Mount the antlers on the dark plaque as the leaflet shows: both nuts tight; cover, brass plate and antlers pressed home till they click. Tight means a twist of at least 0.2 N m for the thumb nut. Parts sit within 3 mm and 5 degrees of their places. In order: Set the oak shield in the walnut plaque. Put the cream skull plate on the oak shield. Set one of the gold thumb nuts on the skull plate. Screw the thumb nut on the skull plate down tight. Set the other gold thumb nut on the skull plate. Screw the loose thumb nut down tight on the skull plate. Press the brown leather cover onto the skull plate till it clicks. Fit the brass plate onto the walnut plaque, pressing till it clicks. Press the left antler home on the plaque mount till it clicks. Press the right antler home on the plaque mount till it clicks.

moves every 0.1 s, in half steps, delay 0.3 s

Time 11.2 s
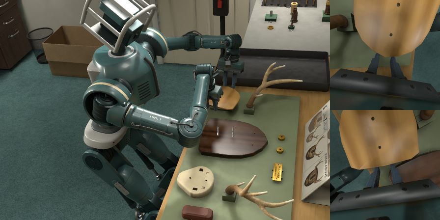C537 R524763598512598517583500445030e499727519 L548762635489598483416501555031e510734702

R469478492508532496500e497490483 L471484424492534504500e540482460
R473480490509532494500e500478480 L473486423492534504500e541480455
R478482489508532493500e499478482 L474486421492534507500e542476454
R487484488506530495500e500476483 L477488421492534507500e541470448
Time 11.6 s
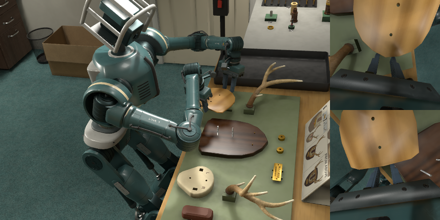C537 R514759593515598514569500428030e497727515 L546758624485598486431500572031e519731694

R495486486506530495500e500466480 L482490420492534507500e539468444
R504488485506532495500e498460479 L488492419492534507500e538468439
R509488484505532494500e498460479 L491494418494532508500e536476432
R516490482506532492500e495474479 L493496418495532506500e531482428
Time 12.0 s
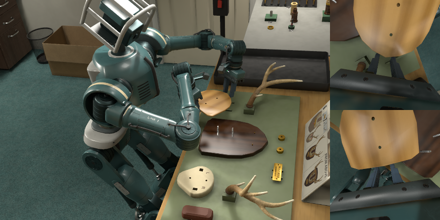C537 R507756589518598511553500415030e497722511 L545755612483598489447500585031e528724685

R523492479506530492500 L497498416495532506500e528478421
R529494477505530494500 L500498416495532506500e523482418
R532494477503532492500e494482481 L501500418495532506500e517486416
R534494478504532491500e493468480 L498500419497532508500e512480420
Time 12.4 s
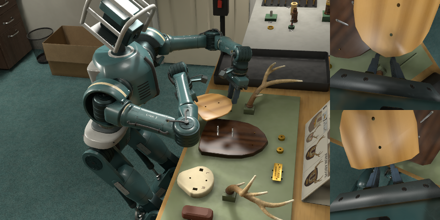C537 R505755583520598506530500405030e497715507 L547754596480598494470500595031e535718671

R535492476504532491500e493474480 L498498419497532508500e508474412
R536492475503532492500 L495498419497532508500e503484412
R537494473502530491500 L494500421497532508500e497492410
R540494473502530491500 L494500421497530508500
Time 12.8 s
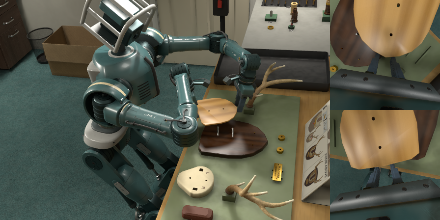C537 R507754578522598502508500400030e495712503 L552753581479598499492500600031e539713654

R541496471502532491500e492482487 L493500422498530509500
R540498473502530491500e492468484 L489504427500530507500
R539500474502526491500 L488508436500526507500
R533508479499518492500 L484516454500518507500
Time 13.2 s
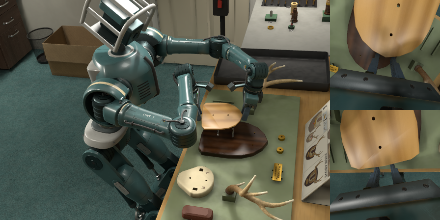C537 R511753572521598497486500401030e494710501 L555752566479598503514500599031e538709636

R528520486499510492500 L483526473500510507500
R526514492 L481520489
hold
hold
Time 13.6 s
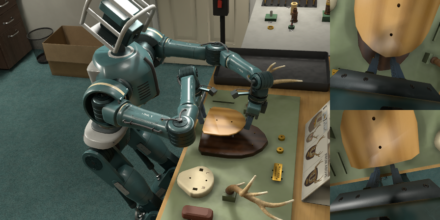C537 R514755568521598493470500405030e493707498 L556754555480598507530500595031e534707619

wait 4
R522500494 L480506497
R522504494 L480510497501498508500
R520508493502498491500 L480514497
R520508493 L478514499
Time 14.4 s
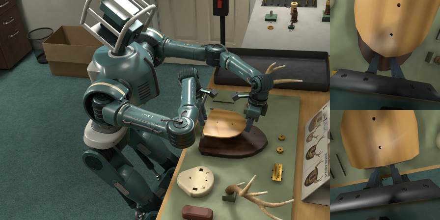C537 R514757568521598493469500405030e493708498 L557756554481598506531500595031e533708617

R520508493 L480514500502498507500
R522508494500498490500 L480514500
R522508494 L480514500502498507500
R522508494500498493500 L480514497
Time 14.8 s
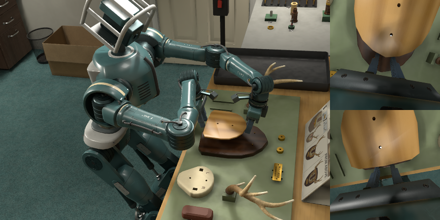C537 R514759568521598494470501405030e492709497 L557758554480598506530500595031e533709617

R522510494 L480514497501498508500
R522510494499500492500 L478514496
R522508494 L477514498
R521508495 L477516498
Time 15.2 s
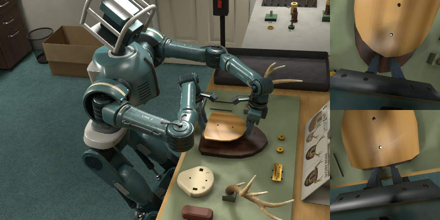C537 R515761568521598495471501404030e492711497 L557760555481598507528499596031e533710618

R522508494 L477516498
R522508494 L478516496
R522508494 L478514496
R522508494 L477516498
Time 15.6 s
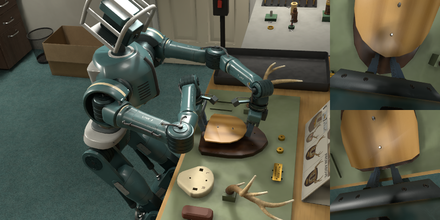C537 R514764568521598495471501404030e491712497 L557762555481598506528499596031e533711618

R522508494 L477516498
R522508494 L477516498
R522508494 L478514496
R524508495 L478514496
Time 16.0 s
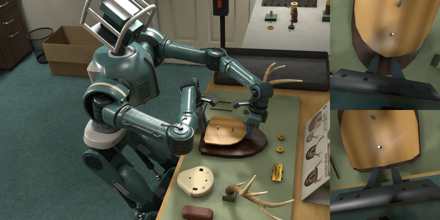C537 R514766568521598495471501404030e491714497 L557765555481598506528499596031e533712618

R524508495 L477514498
R522508494 L477516498
R522508494 L475516497
R522508494 L475516497
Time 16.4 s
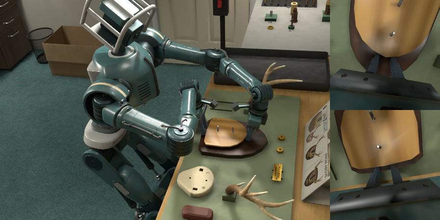C537 R514768568521598495471501404030e491715497 L558767555481598506528499596031e533714618

R524508495 L477514498
R525508493 L477516498
R500500500500500500500 L500500500500500500500
hold
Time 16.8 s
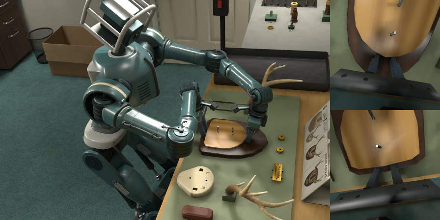C537 R514771568521598495471501404030e491716497 L557770555481598506528499596031e533715618

hold
hold
hold
hold
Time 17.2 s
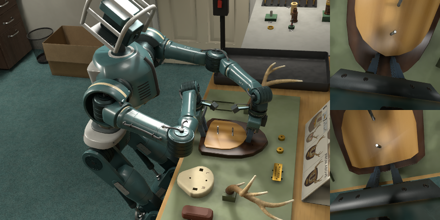C537 R514771568520598495471501404030e491716497 L558770555482598506528499596030e533715618

R500500500499500504500 L501500498498500496500
R497498500501500508500 L504498498497502490500
R493494502501500506500 L508494499
R490490503 L511488498
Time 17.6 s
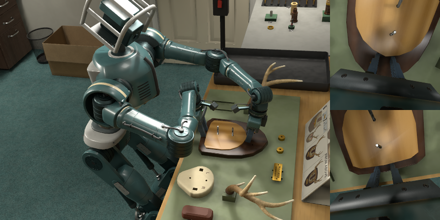C537 R514771568521598495471501404030e491716497 L558770555482598506528499596030e533715618

R492474501 L508472499500498500500
R498460496500496497500 L503456502497494500500
R515458476502484491500 L500456513494480505500
R531466455505472484500 L498468523490462510500
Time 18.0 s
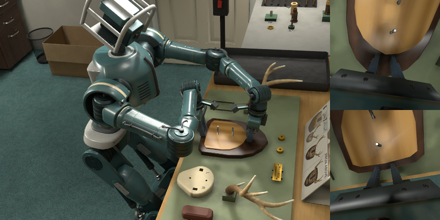C537 R513770568518598495471500404030e491716497 L559768554486599505529499596030e533714619

R541476441507462478500 L496482529486452512500
R544486438506458472500 L495492531485450514500
R545490436506456472500 L495496531485450514500
R546492437507456473500 L495496531485450514500
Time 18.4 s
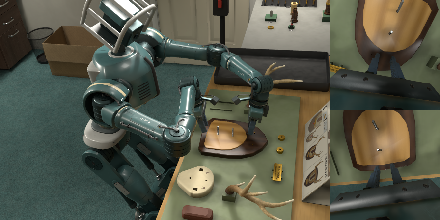C537 R515762565522597497479502402030e487712491 L559761556483599500519503598030e536711625

R546492437507456473500e411500442 L496496532486448512500
R544490438505456474500 L496494532485448514500
R541490438505458474500 L497494530485450514500
R539492444506460475500 L499496532485450514500
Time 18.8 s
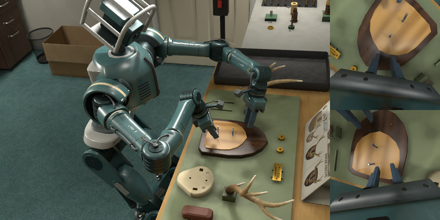C537 R524759551539591512510508401030e470712475 L558759563477596482481514597030e539716642

R534492451505464479500 L499494532485450514500
R527492460503470482500 L499494532485448514500
R520494470504478485500 L501494533485448514500
R514496478503484490500 L501496533488450513500
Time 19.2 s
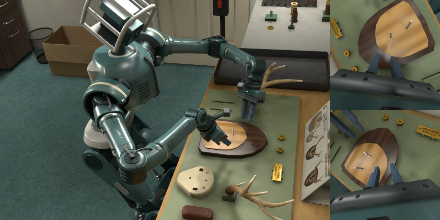C537 R534757537550580532545507411030e453713467 L557757570479589460441521578030e537720659

R508498489 L502496534486450512500
R502500497500498497500 L501494533485450514500
L502494534485448514500
L502494534485448514500
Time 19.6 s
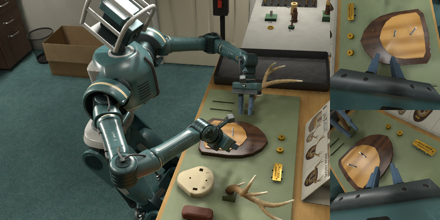C537 R538756530552574542559504420030e447713465 L557756576488583446418521552030e533723675

R500500500 L504496535486450512500
L502496534486454512500
L503494530487460510500
L502496524490466510500
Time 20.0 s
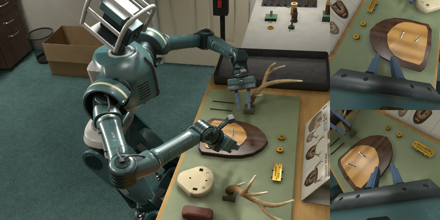C537 R539756529553573543561503421030e447714465 L558755584504575434402515511030e526724689

L501498518492474507500
L502500514495480504500
L501498508498490503500
L500500503
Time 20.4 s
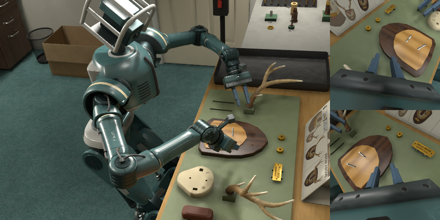C537 R539756529553573543561503421030e447714465 L558754591519570431402507480030e519723697

L500500500500500500500
hold
hold
hold
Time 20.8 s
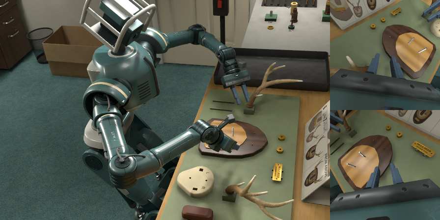C537 R539756529553573543561503421030e447714465 L559754593523569431404504471030e517723700

R500492500 L500492500
R500478500e500476500 L500478500e503478500
R500462500e500462500 L500462500e503462500
R500452500e500458500 L500454500e501458498
R500454500e500458500 L500456500e501460498
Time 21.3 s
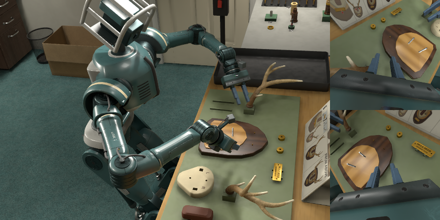C537 R539755529553573543561503421030e447713465 L558753593524569431404504471030e517723700

R500462500e500460500 L500462500e501462498
R500466500e500464500 L500464500e500464500
R500466500e500466500 L500466500e500464500
R500464500e500466500 L498464499e500464500
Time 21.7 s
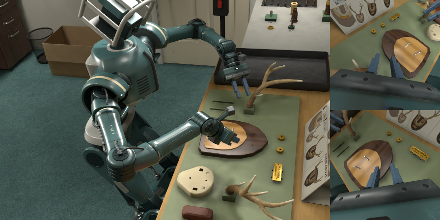C537 R539746529553573543561503421030e447705465 L559744593524569431404504471030e518715700

R500464500e500464500 L500464500e500464500
R500464500e500464500 L500464500e500464500
R500466500e500464500 L500466500e500464500
R500466500e500464500 L500466500e500464500
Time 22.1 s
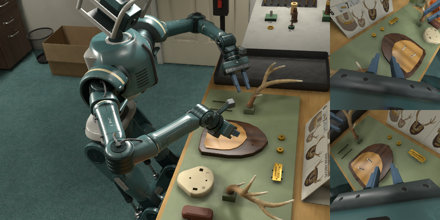C537 R539738529553573543561503421030e447697465 L558736593524569431404504471030e518707700

R500470500e500466500 L500470500e498466499
R500480500e500472500 L500482500e498472499
hold
hold
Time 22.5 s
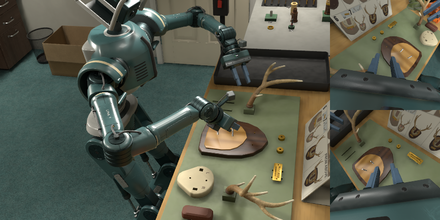C537 R539731529553573543561503421030e447689465 L558729593524569431404504471030e518699700

hold
hold
hold
R494504498498488499540
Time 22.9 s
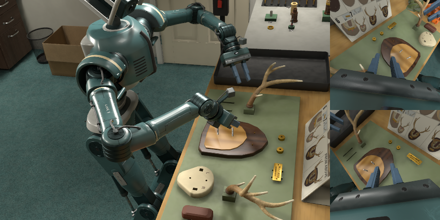C537 R539729529553573543561503421030e447686465 L558727593523569431404504471030e517696700

R488512493497476500540
R478520486496462499540
R471524486494452498540
R467526483494446498539
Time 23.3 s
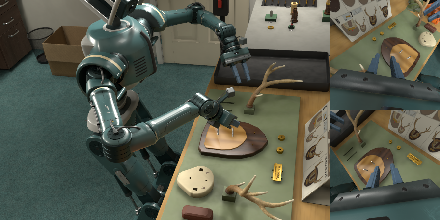C537 R538729529551573545563503423030e447686465 L558727593524569431404504471030e517696700

R466526482492442497500
R464528481492440497500
R464528481492440497500
R465528479492442497500
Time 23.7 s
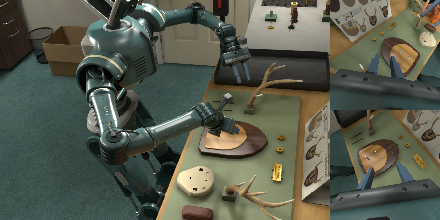C537 R533734526536575556585500447067e445688464 L558727593524569431404504471030e517696700

R467528478492442497500
R465530477492442497500
R465530474491442498500
R465530474491442498500
